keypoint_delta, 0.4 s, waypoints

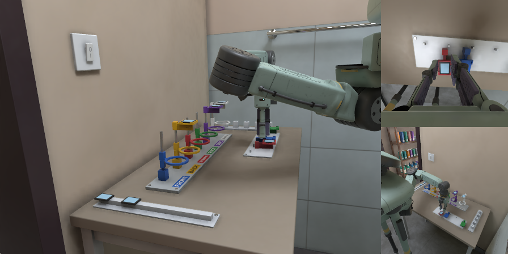R 244 256 976, 0 100 0, 30 0 95, 27. Base. Camera 324, -1 22 97, 100 5 0

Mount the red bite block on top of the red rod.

R475502509497500495500500503 B500500500
